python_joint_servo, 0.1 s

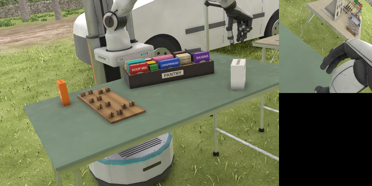R joints -28 43 71 22 69 -106, 609 442 167, -1 0 -100, -10 100 0, 47, tips 21 33 177, 34 101 178, 9 101 178, -14 57 94, -30 56 84. Torso joints 516. Base. Camera 1697 -748 491, -83 43 -34, 50 86 -12
arm.servo_j([-0.488, 0.751, 1.231, 0.388, 1.199, -1.851])
arm.gripper.move(0.047)
arm.move_thumb(0.021, 0.033, 0.177)
arm.move_index(0.034, 0.101, 0.178)
arm.move_middle(0.009, 0.101, 0.178)
arm.move_ring(-0.014, 0.057, 0.094)
arm.move_little(-0.030, 0.056, 0.084)
torso.move(0.516)
base.move(0.000, 0.000, 0.000)

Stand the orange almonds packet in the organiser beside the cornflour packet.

arm.servo_j([-0.419, 0.716, 1.290, 0.433, 1.079, -1.742])
arm.move_thumb(0.021, 0.032, 0.176)
arm.move_index(0.034, 0.100, 0.178)
